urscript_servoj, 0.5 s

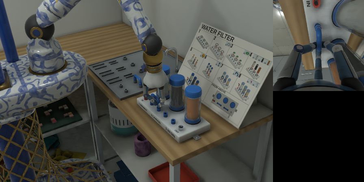R joints 26 46 -27 105 40 37 -48, 391 -336 68, 7 0 -100, 86 -51 6, 6, tips 0 -9 145, 9 5 147, -13 7 147. Torso joints 584. Base. Camera -135 -1278 782, 36 77 -52, 89 -45 -6
servoj([0.4564, 0.7960, -0.4772, 1.8308, 0.6904, 0.6405, -0.8399])
rq_move(244)
set_thumb([0.000, -0.009, 0.145])
set_index([0.009, 0.005, 0.147])
set_middle([-0.013, 0.007, 0.147])
set_torso([0.584])
set_base([0.000, 0.000, 0.0000])

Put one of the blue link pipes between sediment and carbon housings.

servoj([0.4611, 0.8026, -0.4709, 1.8303, 0.6954, 0.6333, -0.8448])
rq_move(255)
set_thumb([0.000, -0.008, 0.145])
set_index([0.008, 0.005, 0.147])
set_middle([-0.012, 0.007, 0.148])
set_base([0.000, 0.000, 0.0001])
